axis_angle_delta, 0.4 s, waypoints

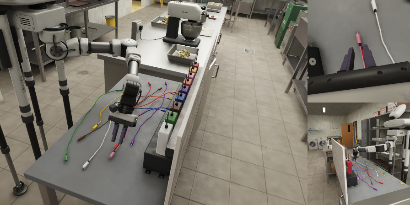R 690 -245 56, -2 -55 -84, -100 5 -1, 23. Base. Camera 1002 -885 717, -22 81 -55, 95 31 9

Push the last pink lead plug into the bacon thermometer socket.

position: -0.2 -3.3 -3.5
base: 0.0 0.0 0.0
